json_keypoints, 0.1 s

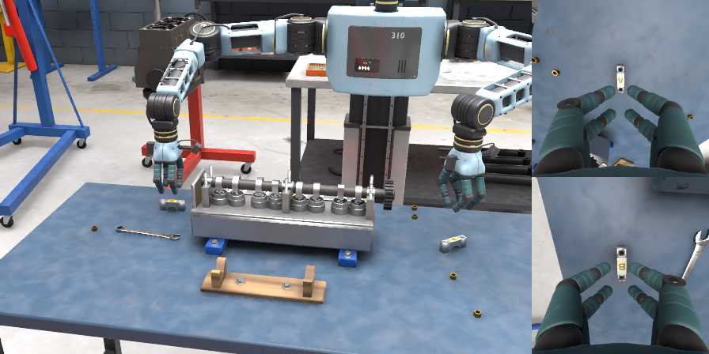R 427 -534 870, 0 0 -100, 100 7 0, 23, tips 18 -20 131, 19 19 131, -19 19 130, -19 -19 131. L 506 190 923, 0 -1 -100, 82 57 0, 14, tips 19 16 130, 19 -14 129, -19 -14 129, -19 14 129. Base. Camera 1728 -16 1516, -89 -18 -41, -19 98 -1
{"right": {"points": [426.8, -533.9, 990.1, 405.1, -535.9, 870.1, 448.2, -533.1, 870.0], "thumb": [18.5, -20.3, 131.3], "index": [18.6, 19.2, 130.7], "middle": [-18.6, 18.9, 130.4], "ring": [-18.6, -19.5, 130.5]}, "left": {"points": [505.7, 190.6, 1043.1, 519.8, 199.7, 923.0, 491.5, 180.1, 923.1], "thumb": [18.9, 16.3, 130.0], "index": [18.6, -14.3, 129.1], "middle": [-18.6, -14.0, 129.0], "ring": [-18.6, 14.2, 129.1]}, "base": [0.0, 0.0, 0.000]}

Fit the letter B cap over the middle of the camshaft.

{"right": {"points": [427.0, -532.0, 990.1, 404.3, -534.1, 870.2, 449.2, -530.7, 870.1], "thumb": [18.5, -20.9, 131.4], "index": [18.6, 20.5, 131.1], "middle": [-18.6, 20.1, 130.7], "ring": [-18.6, -21.1, 130.8]}, "left": {"points": [504.1, 192.2, 1000.2, 523.0, 204.2, 880.2, 485.8, 178.5, 880.3], "thumb": [18.9, 20.7, 131.5], "index": [18.6, -20.3, 131.3], "middle": [-18.6, -20.0, 131.2], "ring": [-18.6, 19.8, 131.3]}, "base": [0.2, -0.2, 0.000]}
